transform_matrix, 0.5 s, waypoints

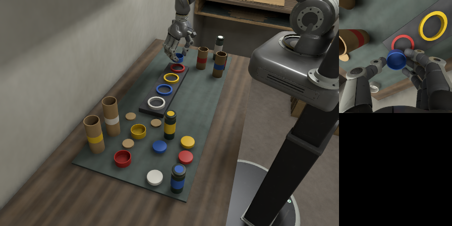R 593 -25 100, 1 1 -100, 24 97 1, 52, tips 0 -36 176, 30 31 177, 0 39 178, -30 31 177. Base. Camera -109 875 720, 47 -58 -67, -75 -67 5
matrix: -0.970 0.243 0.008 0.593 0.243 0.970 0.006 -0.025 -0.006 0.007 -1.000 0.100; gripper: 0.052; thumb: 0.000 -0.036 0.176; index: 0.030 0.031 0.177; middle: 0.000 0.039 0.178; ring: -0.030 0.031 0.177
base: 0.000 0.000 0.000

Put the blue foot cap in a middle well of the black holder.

matrix: -0.970 0.242 0.001 0.518 0.242 0.970 0.015 0.134 0.003 0.014 -1.000 0.103; gripper: 0.037; thumb: 0.000 -0.029 0.174; middle: 0.000 0.029 0.176
